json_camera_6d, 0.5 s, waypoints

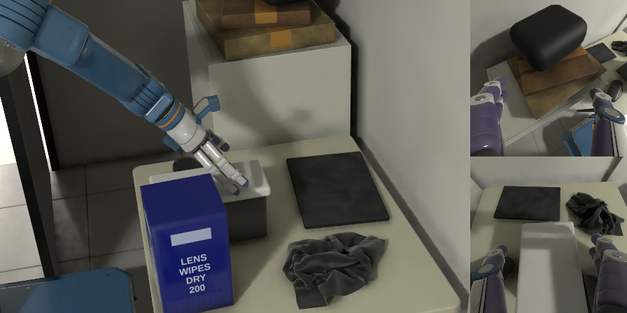R -10 15 1486, 68 56 47, 19 49 -85, 126, tips 0 -75 146, 12 74 147, -12 74 147. L -78 -492 1845, 71 68 20, -33 58 -75, 126, tips 0 75 145, 12 -74 147, -12 -74 147. Camera 924, -7 -86 -51
{"right": {"position": [-0.010, 0.015, 1.486], "rotation": [0.710, -0.668, -0.225, 0.186, 0.486, -0.854], "gripper": 0.126, "thumb": [0.000, -0.075, 0.146], "index": [0.012, 0.074, 0.147], "middle": [-0.012, 0.074, 0.147]}, "left": {"position": [-0.078, -0.492, 1.845], "rotation": [0.622, -0.460, -0.634, -0.334, 0.576, -0.746], "gripper": 0.126, "thumb": [0.000, 0.075, 0.145], "index": [0.012, -0.074, 0.147], "middle": [-0.012, -0.074, 0.147]}}

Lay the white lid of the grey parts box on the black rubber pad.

{"right": {"position": [-0.027, 0.045, 1.499], "rotation": [0.705, -0.670, -0.235, 0.186, 0.493, -0.850], "gripper": 0.119, "thumb": [0.000, -0.069, 0.147], "index": [0.012, 0.070, 0.148], "middle": [-0.012, 0.070, 0.148]}, "left": {"position": [-0.078, -0.492, 1.845], "rotation": [0.623, -0.460, -0.633, -0.332, 0.577, -0.746], "gripper": 0.126, "thumb": [0.000, 0.075, 0.145], "index": [0.012, -0.074, 0.147], "middle": [-0.012, -0.074, 0.147]}}
